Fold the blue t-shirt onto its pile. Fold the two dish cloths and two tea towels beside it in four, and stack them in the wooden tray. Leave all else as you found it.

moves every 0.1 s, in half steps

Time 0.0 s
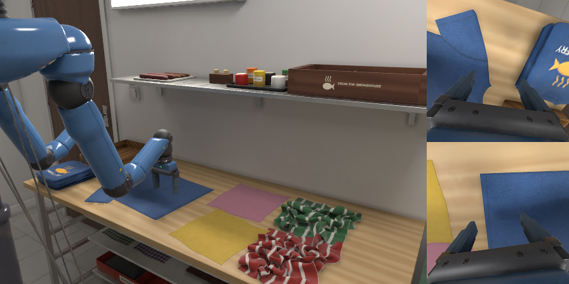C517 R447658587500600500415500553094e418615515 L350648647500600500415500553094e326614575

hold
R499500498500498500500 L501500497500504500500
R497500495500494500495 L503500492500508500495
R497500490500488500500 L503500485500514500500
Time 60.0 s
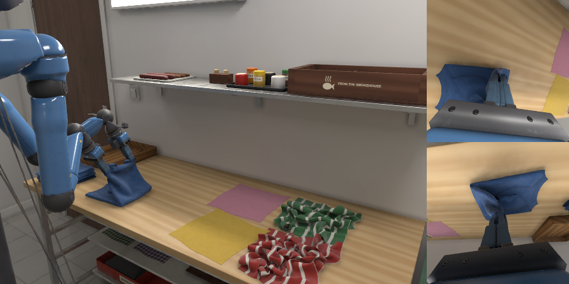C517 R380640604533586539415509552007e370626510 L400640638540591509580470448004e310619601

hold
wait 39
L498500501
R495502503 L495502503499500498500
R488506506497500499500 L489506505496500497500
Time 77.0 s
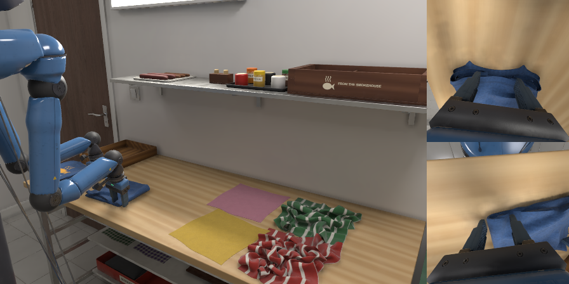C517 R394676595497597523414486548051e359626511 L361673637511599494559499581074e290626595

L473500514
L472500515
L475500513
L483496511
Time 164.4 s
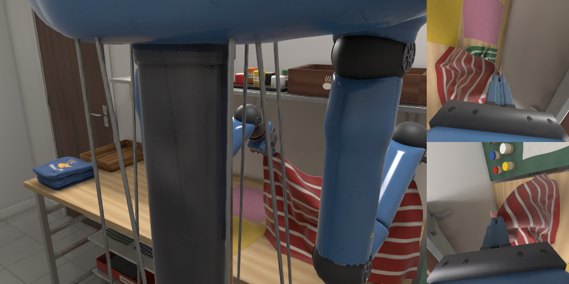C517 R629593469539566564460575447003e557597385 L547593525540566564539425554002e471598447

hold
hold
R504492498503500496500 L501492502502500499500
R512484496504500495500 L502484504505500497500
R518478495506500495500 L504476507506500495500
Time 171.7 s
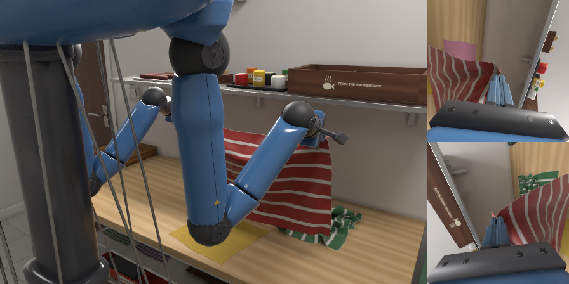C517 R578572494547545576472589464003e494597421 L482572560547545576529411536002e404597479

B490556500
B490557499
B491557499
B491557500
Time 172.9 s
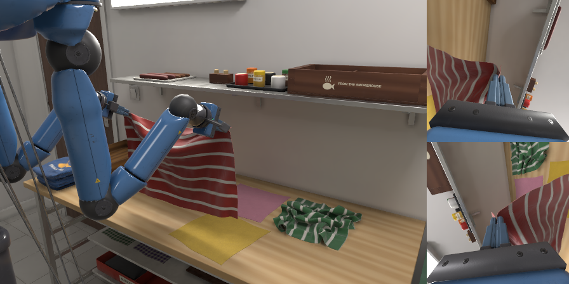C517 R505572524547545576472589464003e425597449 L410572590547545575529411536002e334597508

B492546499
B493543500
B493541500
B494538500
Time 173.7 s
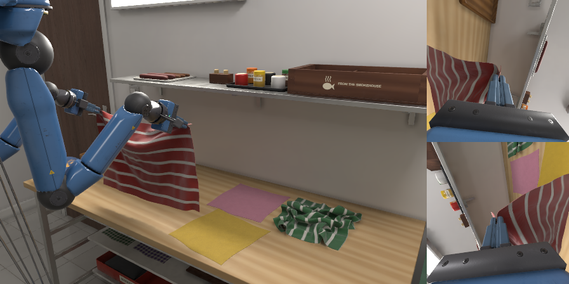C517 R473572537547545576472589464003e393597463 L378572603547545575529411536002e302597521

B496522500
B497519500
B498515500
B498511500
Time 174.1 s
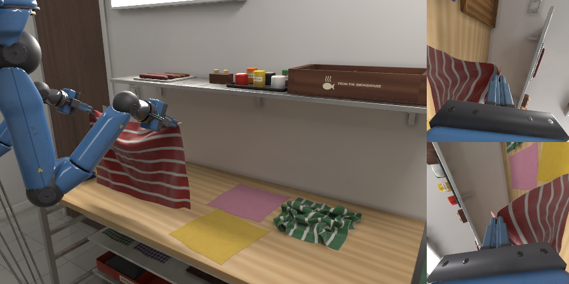C517 R465572540547545576472589464003e384597466 L369572606547545575528411536002e294597525

B498508500
B499505500
hold
hold
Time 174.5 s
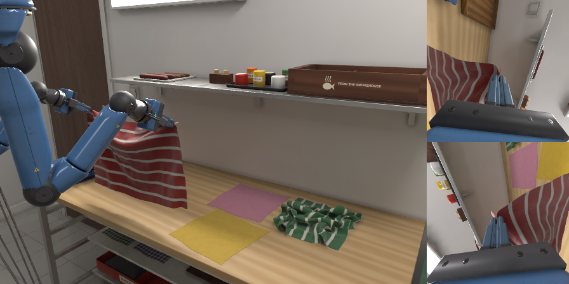C517 R462572541547545576472589464003e382597467 L367572607547545575529411536002e292597526

hold
hold
hold
hold
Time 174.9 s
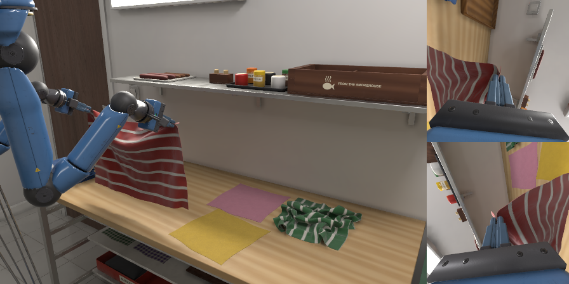C517 R463572541547545576472589464003e382597467 L368572607547545575529411536002e292597526

R493502499 L492502502
R488506499498500501500 L486506503498500501500
R484508499496500502500 L479508502496500502500
R479510499496500502500 L471512504495500503500
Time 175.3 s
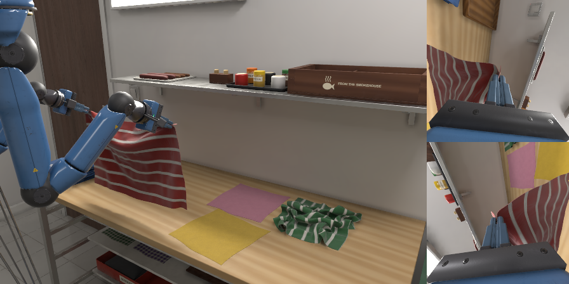C517 R461573541547547575471588463003e381598466 L365573608547547575529412537002e290597525

R474514498495500503500 L462516506496500505500
R468518499494500505500 L457518509496500505500
R466518500494500505500 L454518508493500504500
R466520500493500504500 L454518508493498504500
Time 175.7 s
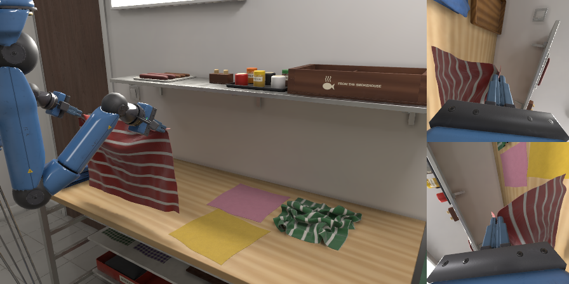C517 R454577541545552573468585459003e376597463 L356577609546552572532415541002e287598521

R468520499495500503500 L454518508494498505500
R470518498496500505500 L455520509494500505500
R472516499496500505500 L462516508495500503500
R477514498495500503500 L469514505496500502500
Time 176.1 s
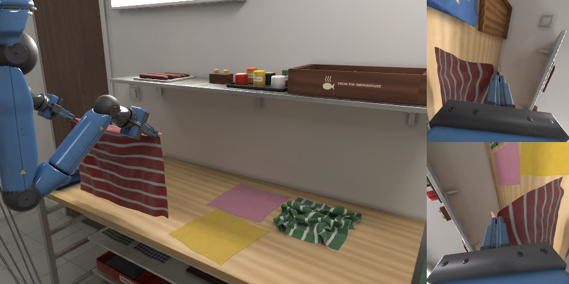C517 R447582541544556570465583456003e372597459 L346581611544556570534418545002e285597518

R483510498496500502500 L477510503497500504500
R487506497496500502500 L484506504
R494504501 L492502502
hold
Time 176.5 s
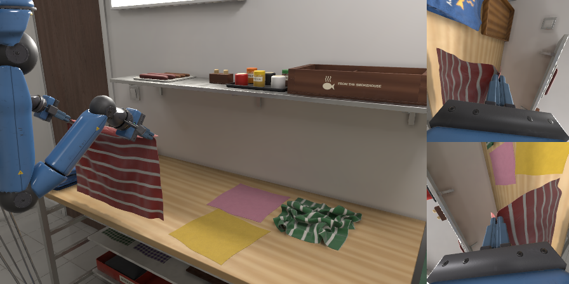C517 R444583540543558569465581454003e371597458 L343583612543558569536419546002e284597517

R502500499 L498500501
hold
hold
hold
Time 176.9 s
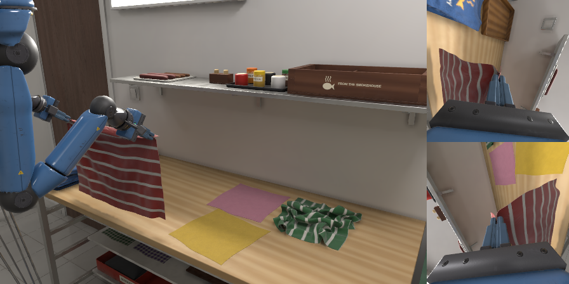C517 R444583540543558569465581454003e371597458 L343583612543558569536419546002e284597516

hold
hold
hold
hold
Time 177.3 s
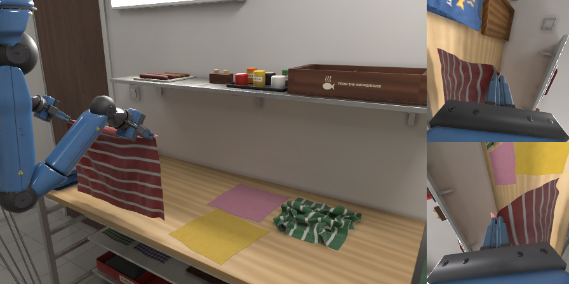C517 R444583540543558569465581454003e371597458 L342583612543558569536419546002e284597516

hold
hold
hold
hold
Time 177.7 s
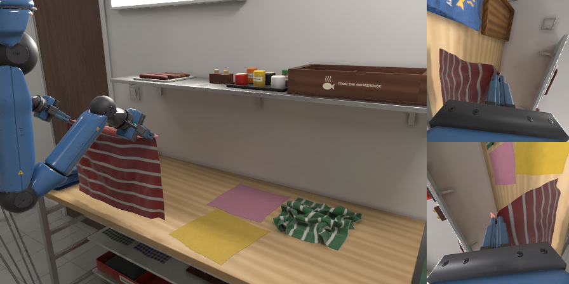C517 R444583540543558569465581454003e371597458 L342583612543558569536419546002e284597516

hold
hold
hold
hold
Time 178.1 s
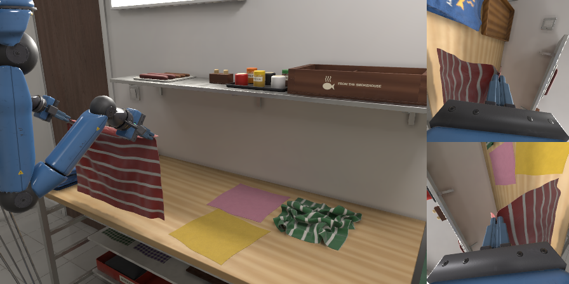C517 R444583540543558569465581454003e371597458 L342583612543558569536419546002e284597516

hold
hold
hold
hold
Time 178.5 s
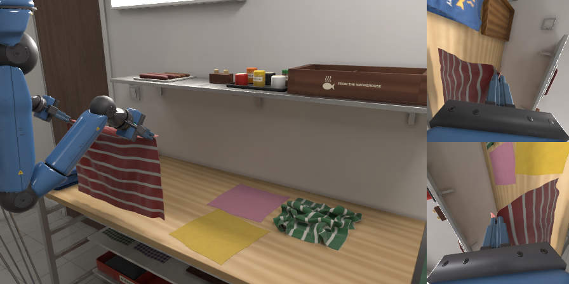C517 R444583540543558569465581454003e371597458 L342583612543558569536419546002e284597516

hold
hold
hold
hold
hold
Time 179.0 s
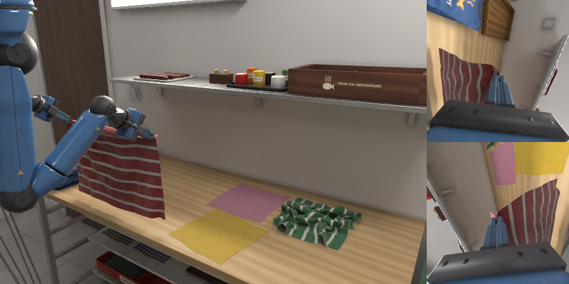C517 R444583540543558569465581454003e371597458 L342583612543558569536419546002e284597516

hold
hold
hold
hold
R498500501 L498500501
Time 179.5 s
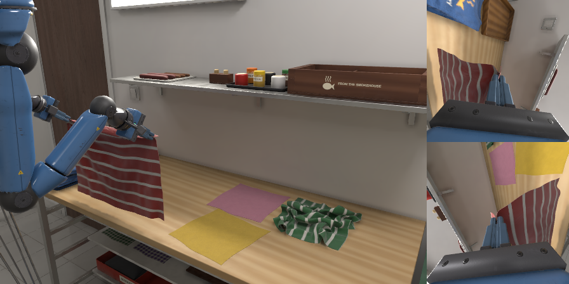C517 R444583540543558569465581454003e371597458 L342583612543558569536419546002e284597516

R496508505 L492504506498498501500
R491518509 L481510512
R488528515497498499500 L476516519496498500500
R486536521496498500500 L474524524496498500500
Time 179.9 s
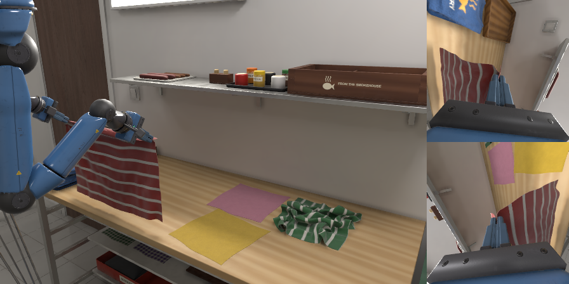C517 R443587543542559569465581453003e370596456 L339585614542560568535420548002e285597517

R491544527 L486532530
R500548531497500499500 L501538533498498501500
R512548537497500499500 L515540542
R522546543 L524542551
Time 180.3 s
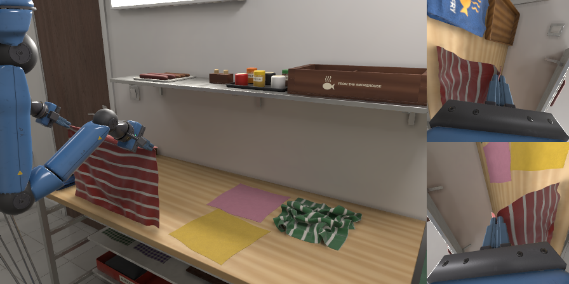C517 R442596549542560568465580451003e371597455 L338592621542561568535421550002e286597519

R528544546 L528544551
R532540549 L530542550502500499500
R532538549502500499500 L529540548504500498500
R531538547503500496500 L526538547505500497500
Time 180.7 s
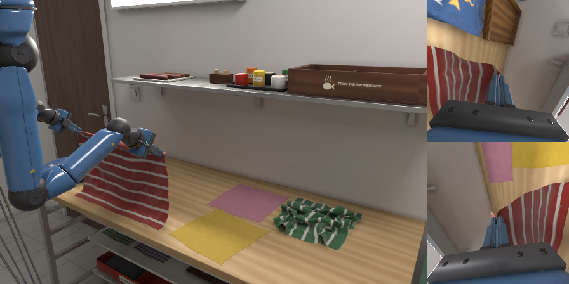C517 R448607561541560568465580451003e376597462 L346603633542560568535420549002e289597525

R531536547504502495500 L527536544505500497500
R531534547504502495500 L528538546505498497500
R534534548504500495500 L529538548507498496500
R535534550505500497500 L529536548507500496500
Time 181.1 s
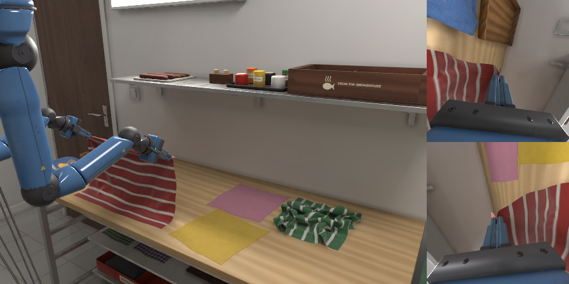C517 R454614570543557570467582453003e382597468 L351611642544557570533418546002e292597532

R535534550505500497500 L529536548505500497500
R532534549506502495500 L529534548505500497500
R532532549506502495500 L531534547507500496500
R534530548506500495500 L531534547509500495500
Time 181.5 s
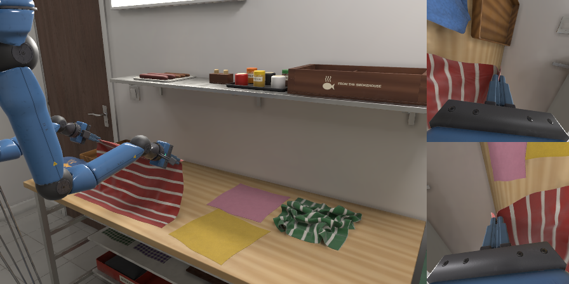C517 R462623583545552573469585458003e388597476 L358620654545552572530415542002e297596540

R535530547509500495500 L531532547509500495500
R536532549509502495500 L533532546507498496500
R536530549508502494500 L534532548507498496500
R536528549508500494500 L532530549509500495500
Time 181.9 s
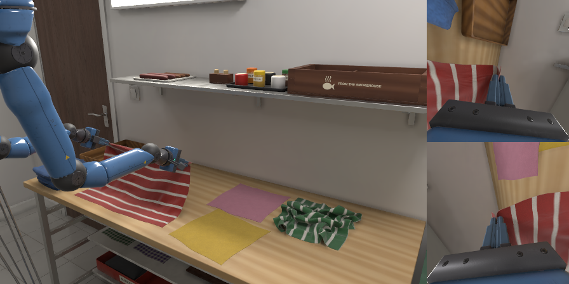C517 R469630594547546576473589463003e394594486 L366628664547546575527411537002e302592549

R537526551508500494500 L532530549509500495500
R537524551509502495500 L534528548509500495500
R532522544509500495500 L531522543509500495500
R527516535506500495500 L525518535507500496500
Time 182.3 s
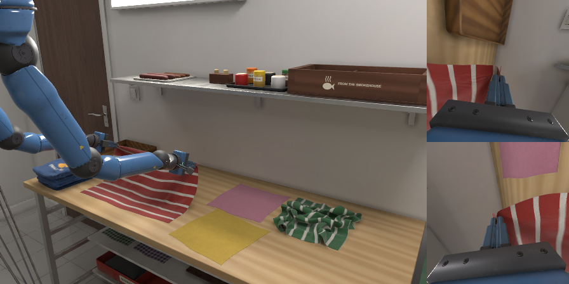C517 R476636605548539579476592469003e403589497 L373634675549539578524408531002e309586562

R522510525504502495500 L520512526505500497500
R515506517 L512506519504500498500
R508504507 L503504510
R504500500502500499500
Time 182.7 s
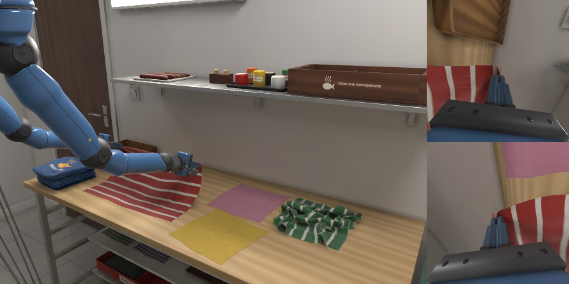C517 R480638609549537579478593471003e407584503 L376636679549537579523407529002e312581568

hold
hold
hold
hold
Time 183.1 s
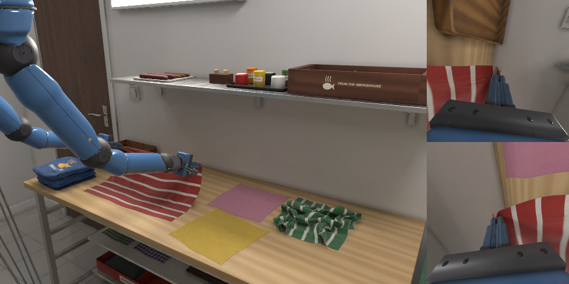C517 R480638609549536579478593471003e408584503 L375636679549537579523407529002e312581568

R502502499
R502510499e500512500 L498510501e500512500
R501526497e499530498 L498528501e500528500
R501542497e500540500 L498544501e501538502
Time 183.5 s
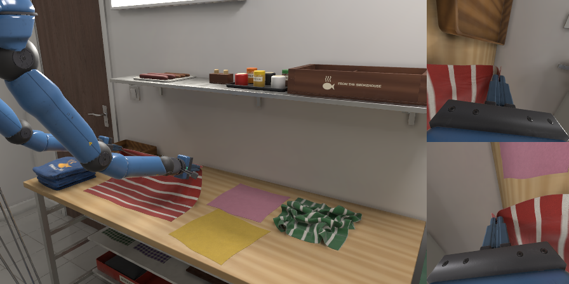C517 R480642609549536579478593471003e408587503 L375640679549537579523407529002e312584569

R502548499e502540504 L501548502e504540503
R503548501e502540504 L501548502e504540503
R502540499e500542500 L498540501e499544498
R502524499e498536496 L498524501e498536496
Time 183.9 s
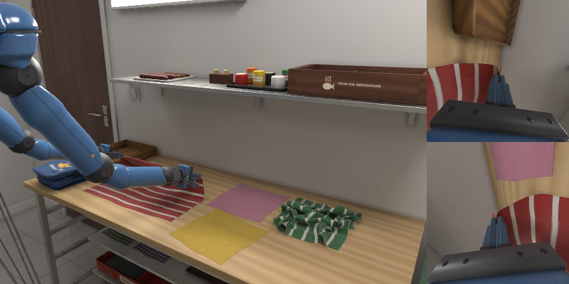C517 R480651609549536579478593471003e408597504 L376650679549537579523407529002e313594569

hold
hold
hold
L499500498
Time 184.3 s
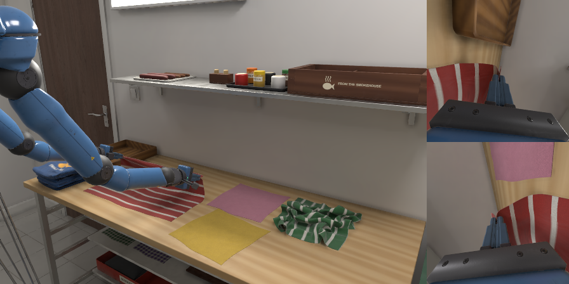C517 R480652609549536580478593471003e408599504 L375650679550536579522407529002e312596569

hold
hold
hold
R499496494498500501500 L498494492
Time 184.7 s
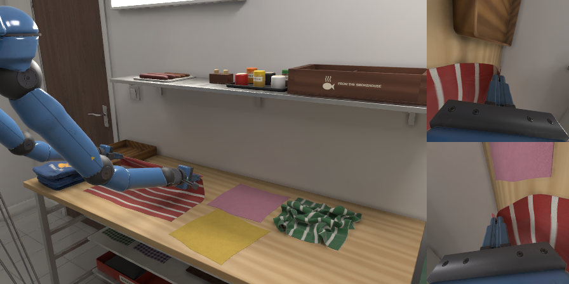C517 R480652609548537579478593471003e408599504 L376650679550537579522407529002e312596569

R497494490496500502500 L494490488496500502500
R493492486495502503500 L488486481494498505500
R491490482493502504500 L484482477494498505500
R489492474491500505500 L479484468491500505500
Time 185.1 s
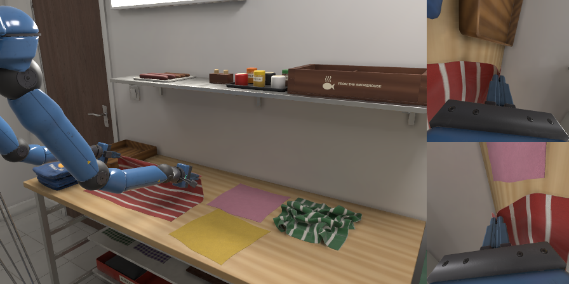C517 R478651607548541578475591467003e405601500 L374648675548541578525409533002e309600562

R486494469489500505500 L476484463489500505500
R483498466488502508500 L474488459488498508500
R482500464490502507500 L473496456490498507500
R481504463491500505500 L472502454493500504500
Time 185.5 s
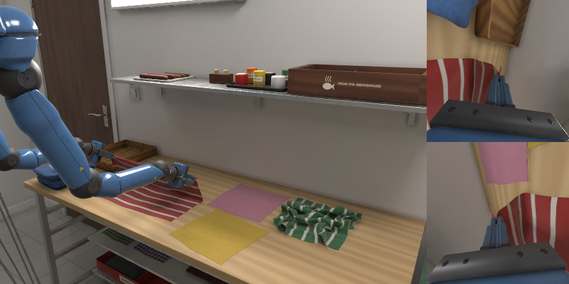C517 R474650599546550574470586460003e400605493 L367646665545550574530414541002e304605553

R477508460493500504500 L468506451493500504500
R474510457495500503500 L467510449496500505500
R473514456495500503500 L467512449496500505500
R474516455495500503500 L468514451495500503500
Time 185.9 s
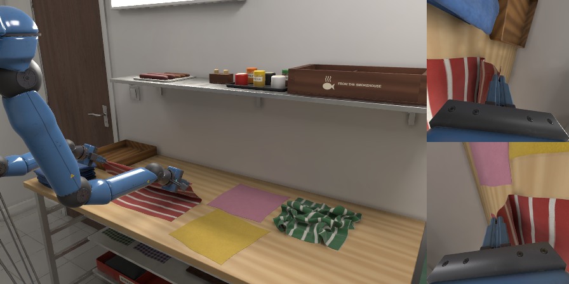C517 R468653589544554571468584456003e395608486 L360648654544554571532416544002e298609542

R476518458496500502500 L470518455496500502500
R476522463496500502500 L471526457496500502500
R477528464 L472532458496500502500
R480532465498500501500 L473540460
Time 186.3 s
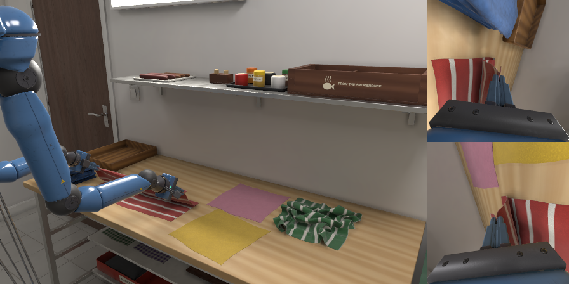C517 R463658581543557570467582454003e390611478 L354654644543557570533418546002e293611533

R481536467496500502500 L476544463499500503500
R484534472 L479544468
R486532478 L483542475498500501500
R490534480 L486540478
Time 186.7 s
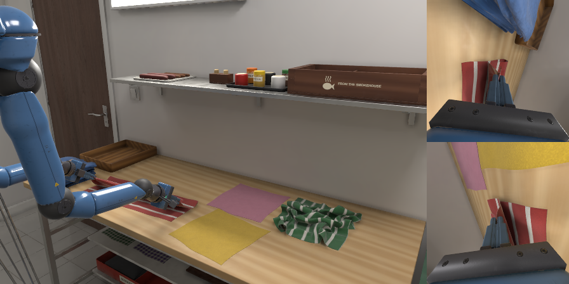C517 R459665575543558570466582453003e386611474 L350663638543558569534419547002e290612527

R492532484 L487538480
R494526488 L490534485
R495522489 L493530490
R496516493 L495522494
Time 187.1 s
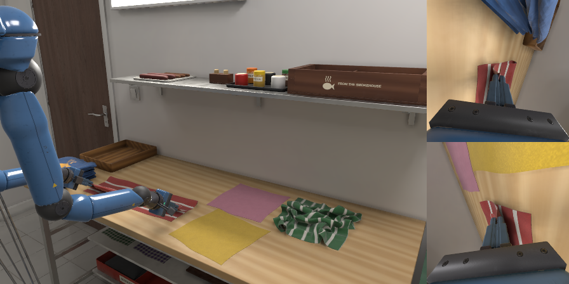C517 R458670573543558570466582453003e385612473 L348670635543558569534419547002e289612526

R498512496 L495516496
hold
R502502499 L500504500
hold
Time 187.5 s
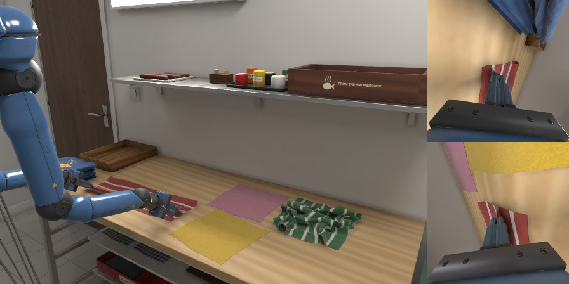C517 R458672572543558570466582453003e385612473 L348672634543558569534419547002e289612525

hold
R502500499500500500510 L498500501500500500505
R499502498500500500507 L497502499500500500507
R498502496
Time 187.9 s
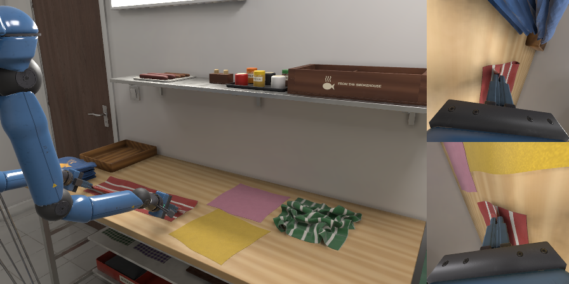C517 R457672572543558570466581453007e385612473 L348672634543558569534419548005e289612525

R500502496497500499512 L497502499501500502512
R497502495496500500500 L498502496499500503500
R495500496496500502507 L497502495495500503505
R495500494496500505500 L497500495493500504500
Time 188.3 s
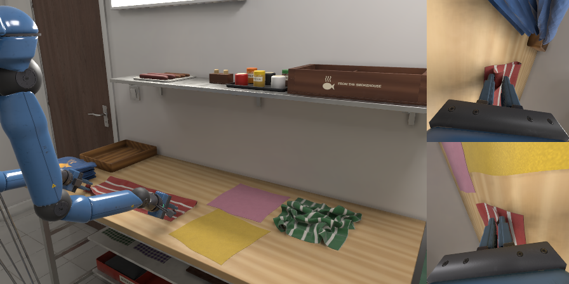C517 R457672571542560568465580451017e385612472 L347672633542560568535420549019e289612525

R495500491494500505512 L496500493493500504503
R495502489491500505500 L495500491491500505500
R492502488489500505500 L495502489490500507500
R490502485488500508500 L494502488488500508500
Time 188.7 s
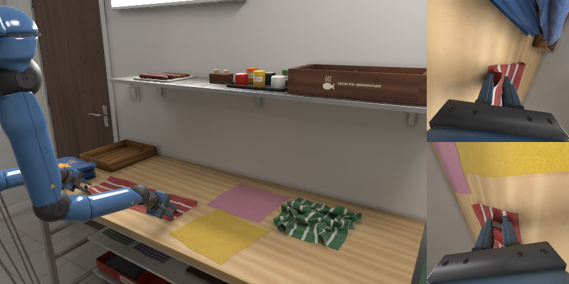C517 R455673568539567563462574445022e384612471 L346673631539567563539426555022e289612525

R488502481487500509500 L491502487486500507500
R487502480484500508500 L490502485484500508500
R486502478485500510500 L489502483485500510500
R485502476485500510500 L489502483487500509500
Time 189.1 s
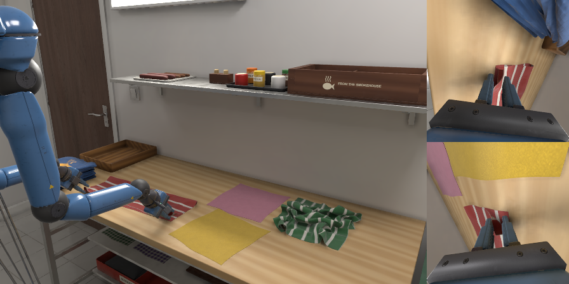C517 R452673564534576555457565437022e383612470 L344673628534576555543435563022e289612525

R484502474487500509500 L490502480487500509500
R483500475488500506500 L488500481487500509500
R484500474488500506500 L487498480488500506500
R484496474488500508500 L487496480489500505500
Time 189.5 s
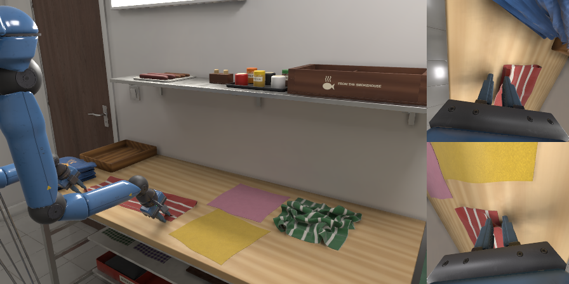C517 R449674559530582548454557432022e382612469 L341673624530582548546443568022e289612525

R484494472490500507503 L487496480489500505500
R483494475491500505500 L488492481490500507500
R487492480491500505505 L489490483490500507505
R492486488492500506500 L494486488491500505500
